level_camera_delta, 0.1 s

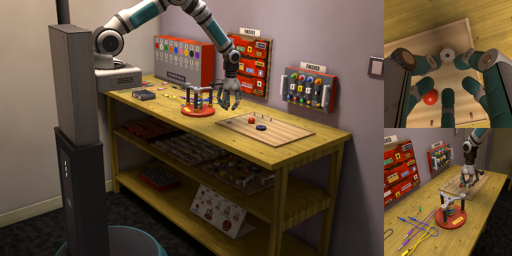R 192 607 1963, -1 100 0, 54 0 84, 38, tips 0 -27 147, 25 -9 146, 16 22 146, -16 22 146, -26 -8 147. Base. Camera 704, 0 35 94, 100 -1 0

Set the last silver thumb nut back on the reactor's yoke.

R501522499500483500499t500500500i500500500m500500500r500500500l500500500 B500500500
